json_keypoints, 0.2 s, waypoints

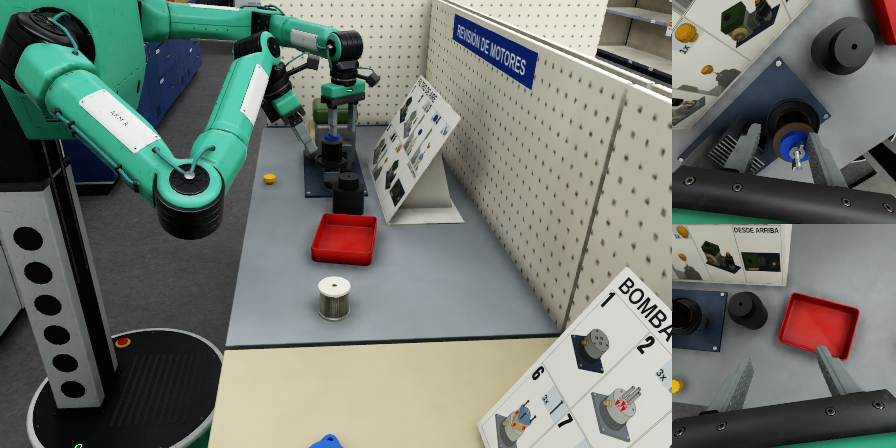R 537 -131 229, 44 12 -89, 25 -97 -1, 72. L 635 115 173, -1 1 -100, -80 -60 1, 52. Base. Camera 526 -1236 614, 6 88 -47, 100 -7 1
{"right": {"points": [483.9, -145.0, 336.2, 525.1, -86.2, 229.5, 547.9, -175.7, 229.1]}, "left": {"points": [636.6, 114.8, 293.2, 606.2, 93.9, 173.5, 663.7, 137.0, 172.9]}, "base": [0.0, 0.0, 0.000]}

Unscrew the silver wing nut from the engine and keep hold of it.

{"right": {"points": [483.9, -145.1, 336.3, 525.1, -86.3, 229.6, 548.0, -175.7, 229.1]}, "left": {"points": [653.5, 125.1, 294.3, 623.5, 104.1, 174.5, 680.9, 147.3, 174.1]}}
